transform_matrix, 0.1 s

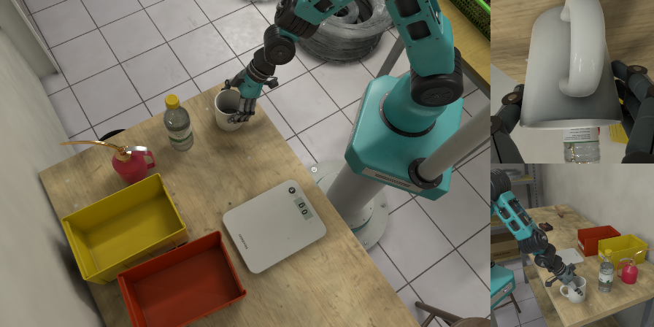R 485 196 69, 38 41 -83, -73 69 1, 72, tips 0 -46 122, 19 39 123, 0 41 123, -19 38 123. Camera 279 720 984, 11 -38 -92, -94 -35 3
matrix: -0.572 -0.727 0.380 0.485 -0.597 0.687 0.415 0.196 -0.563 0.010 -0.827 0.069; gripper: 0.072; thumb: 0.000 -0.046 0.122; index: 0.019 0.039 0.123; middle: 0.000 0.041 0.123; ring: -0.019 0.038 0.123

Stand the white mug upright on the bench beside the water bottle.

matrix: -0.573 -0.726 0.379 0.483 -0.597 0.687 0.413 0.197 -0.561 0.011 -0.828 0.067; gripper: 0.058; thumb: 0.000 -0.035 0.122; index: 0.019 0.033 0.123; middle: 0.000 0.035 0.123; ring: -0.019 0.033 0.123
